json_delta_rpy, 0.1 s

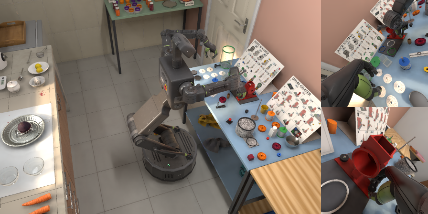R 561 -70 41, 0 -1 -100, 24 -97 1, 19, tips 15 28 125, 24 62 125, 6 61 125, -10 43 56, -22 42 51. L 444 299 204, 0 0 -100, -88 47 0, 36, tips 15 -21 124, 23 -72 125, 6 -73 125, -10 -40 66, -21 -39 60. Base. Camera -542 -1387 1569, 21 66 -72, 95 -30 0

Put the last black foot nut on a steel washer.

{"right": {"position": {"x": 0.4, "y": 0.9, "z": 1.1}, "grip": 0.18, "thumb": {"thumb_x": 0.0, "thumb_y": -4.1, "thumb_z": 1.1}, "index": {"index_x": -0.1, "index_y": 3.2, "index_z": 1.2}, "middle": {"middle_x": 0.0, "middle_y": 3.1, "middle_z": 1.2}}, "left": {"grip": 0.37}}
